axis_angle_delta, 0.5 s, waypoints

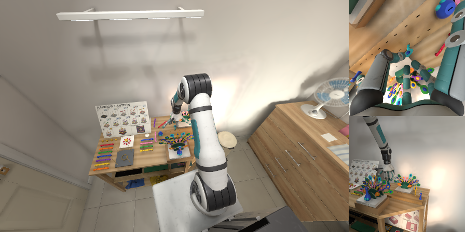R 619 -60 136, 4 -1 -100, 98 -18 4, 22, tips 0 -18 146, 113 -36 129, 11 15 147, -11 15 147, -113 -37 129. Base. Camera 18 161 938, 63 -22 -74, -32 -95 0

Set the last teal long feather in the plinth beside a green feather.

position: 0.1 0.8 -4.9; rotation: -0.28 -0.62 0.74 0.7; gripper: 2.2; thumb: 0.0 0.0 0.0; index: 0.0 0.0 0.0; middle: 0.0 0.1 0.0; ring: 0.0 0.0 0.0; little: 0.0 0.1 0.0
